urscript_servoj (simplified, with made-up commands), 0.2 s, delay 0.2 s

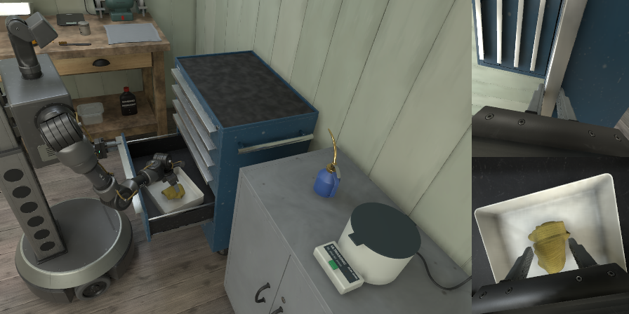R joints 15 3 -28 79 -14 -76 39, 515 -115 76, 26 1 -96, 6 -100 0, 70. L joints -28 21 -34 98 32 23 -76, 351 214 176, 98 -18 0, 0 0 -100, 24. Torso joints 548. Base. Camera 9 -1251 1343, 48 60 -64, 83 -56 9
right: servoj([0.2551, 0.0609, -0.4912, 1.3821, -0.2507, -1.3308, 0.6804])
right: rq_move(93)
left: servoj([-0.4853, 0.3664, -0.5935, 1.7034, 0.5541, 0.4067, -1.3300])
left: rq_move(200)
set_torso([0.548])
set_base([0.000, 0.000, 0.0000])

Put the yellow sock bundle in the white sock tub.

right: servoj([0.2485, 0.0500, -0.4618, 1.4365, -0.2685, -1.3895, 0.6718])
left: servoj([-0.4883, 0.3667, -0.5933, 1.7044, 0.5546, 0.4042, -1.3290])
left: rq_move(254)
set_base([0.000, 0.000, 0.0004])
